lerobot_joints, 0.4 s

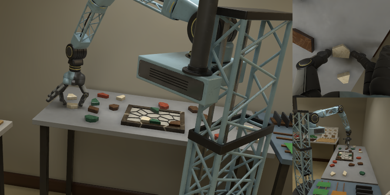R joints -7 70 -2 79 6 30 -51, 822 88 33, 3 3 -100, 60 80 4, 62, tips 0 -44 176, 30 122 160, 0 41 178, -30 124 157. Torso joints 732. Base. Camera -647 968 681, 68 -66 -33, -67 -74 11
{"j1.pos": -7.2, "j2.pos": 70.0, "j3.pos": -1.6, "j4.pos": 78.9, "j5.pos": 5.6, "j6.pos": 29.6, "j7.pos": -51.5, "grip.pos": 41, "thumb_x.pos": 0.0, "thumb_y.pos": -43.8, "thumb_z.pos": 176.0, "index_x.pos": 30.3, "index_y.pos": 121.6, "index_z.pos": 159.8, "middle_x.pos": 0.0, "middle_y.pos": 41.3, "middle_z.pos": 178.3, "ring_x.pos": -30.3, "ring_y.pos": 124.3, "ring_z.pos": 157.3, "t1.pos": 731.9, "forward.pos": 0.0, "left.pos": 0.0, "turn_left.pos": 0.0}

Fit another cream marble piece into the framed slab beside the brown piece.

{"j1.pos": -7.1, "j2.pos": 70.3, "j3.pos": -1.6, "j4.pos": 78.6, "j5.pos": 5.6, "j6.pos": 29.4, "j7.pos": -51.5, "grip.pos": 25, "thumb_x.pos": 0.0, "thumb_y.pos": -37.4, "thumb_z.pos": 176.0, "index_x.pos": 30.3, "index_y.pos": 123.3, "index_z.pos": 158.1, "middle_x.pos": 0.0, "middle_y.pos": 32.3, "middle_z.pos": 176.5, "ring_x.pos": -30.3, "ring_y.pos": 123.9, "ring_z.pos": 157.5, "t1.pos": 731.9, "forward.pos": 0.1, "left.pos": 0.0, "turn_left.pos": 0.0}
